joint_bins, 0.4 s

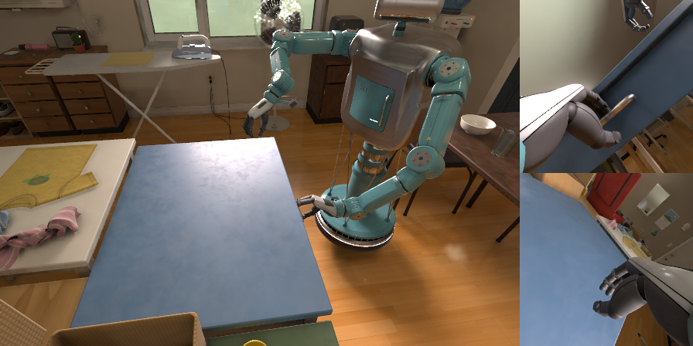R joints 102 29 -105 93 47 -63 82, 628 -116 215, 11 0 -99, 99 -2 11, 23, tips 15 28 124, 21 66 126, 4 66 126. L joints 50 29 -94 53 -96 -56 167, 620 185 32, 81 -31 -50, -47 18 -86, 37, tips 15 -22 124, 21 -73 125, 4 -75 125. Torso joints 251. Base. Camera 1082 727 785, -38 -68 -63, -87 49 1

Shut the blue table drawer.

128 128 128 128 128 128 128 60 128 128 128 128 128 128 128 128 128 127 136 130 142 130 129 120 130 128 128 128 129 128 129 129 130 129 128 128 128 128
